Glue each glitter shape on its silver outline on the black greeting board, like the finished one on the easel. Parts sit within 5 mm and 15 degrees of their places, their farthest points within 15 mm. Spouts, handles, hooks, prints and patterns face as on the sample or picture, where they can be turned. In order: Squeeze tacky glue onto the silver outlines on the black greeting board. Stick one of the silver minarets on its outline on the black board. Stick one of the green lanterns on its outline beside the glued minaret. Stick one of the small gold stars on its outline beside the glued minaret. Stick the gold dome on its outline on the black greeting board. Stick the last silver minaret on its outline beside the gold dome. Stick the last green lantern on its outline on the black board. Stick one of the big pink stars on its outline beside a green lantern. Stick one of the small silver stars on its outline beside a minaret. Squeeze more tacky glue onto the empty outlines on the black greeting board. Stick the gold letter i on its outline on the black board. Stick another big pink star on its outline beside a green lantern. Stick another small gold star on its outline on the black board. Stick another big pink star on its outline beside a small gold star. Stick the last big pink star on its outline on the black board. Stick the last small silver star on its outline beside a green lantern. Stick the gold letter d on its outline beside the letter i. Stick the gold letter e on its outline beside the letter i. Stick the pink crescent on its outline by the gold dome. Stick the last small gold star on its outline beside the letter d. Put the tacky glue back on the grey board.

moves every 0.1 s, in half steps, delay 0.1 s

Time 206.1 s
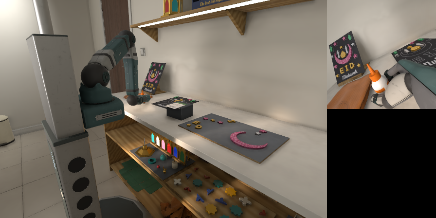C519 R461589572467533588594500535013t515529624i521557625m504558625e450487510

Rt502514496
Ri500491497m500495498
hold
hold
R500470500
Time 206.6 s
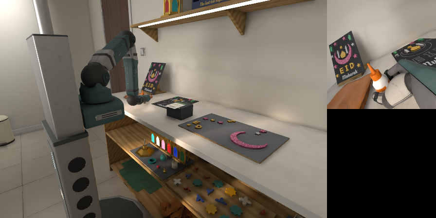C519 R461589572467533588594500535007t515533623i521555624m504556624e450487510

R502442499497498495500
R508440498489492469500
R516452500480486442500
R522462501477484430500
R526468501477484430500
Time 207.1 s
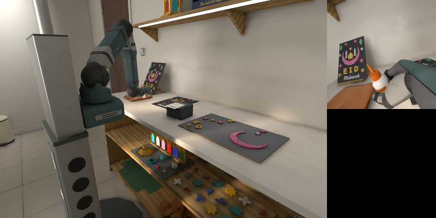C519 R464577572474551582588477542007t515533623i522555625m504556624e449474502

R532472502474484429500
R537476504471484429500
R539478503472484430500
R539480503472484430500
R538484505472482430500
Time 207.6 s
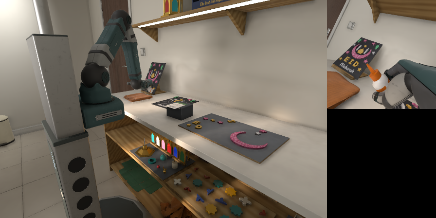C519 R475572572507577564551443564007t515533623i522555625m504556624e449466493

R539486507471482431500
R538488505471482431500
R536486506471482431500
R535488507471480431500
R533490508468480431500
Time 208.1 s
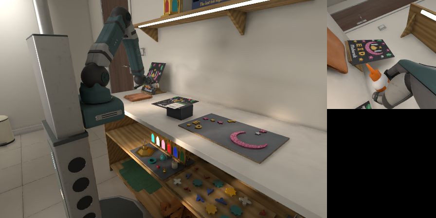C519 R486568573549574547500447585007t515533623i522555625m504556624e449463489

R532494507469480432500
R532496507469480432500
R530500508469480432500
R526506508469480432500
R521514508469480432500
